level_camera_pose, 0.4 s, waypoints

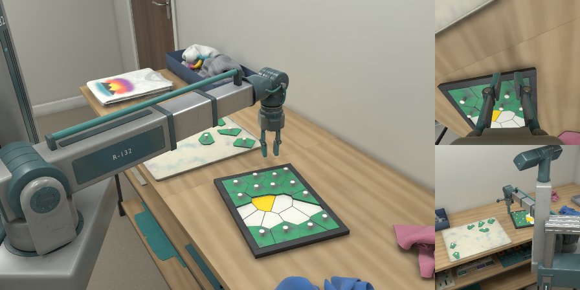R 141 675 1123, 0 100 -1, 99 0 15, 24. Base. Camera 743, -2 50 87, 100 3 0
R535669531500600499599500515024 B500500500

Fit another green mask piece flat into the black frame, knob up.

R517669569500600500599500515024
